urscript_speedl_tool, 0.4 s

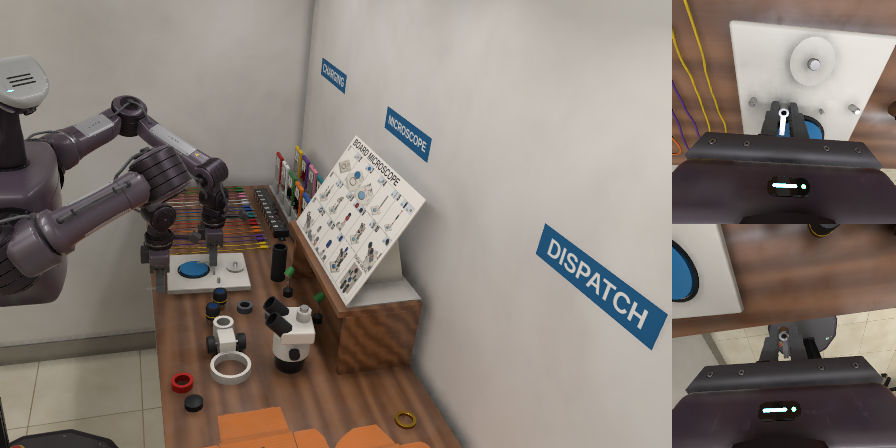R -358 856 1249, 0 100 0, 26 0 -97, 14. L -266 905 1479, 0 100 0, 25 0 -97, 14. Base. Camera 942, 5 45 89, 99 -11 0

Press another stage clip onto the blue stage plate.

speedl(in_tool([0.000, 0.000, 0.000, 0.00, 0.00, 0.00]), a=5) # right
rq_move(255) # right
speedl(in_tool([0.001, -0.001, -0.006, 0.00, -0.01, 0.00]), a=5) # left
rq_move(184) # left
set_base([0.000, 0.000, 0.000])
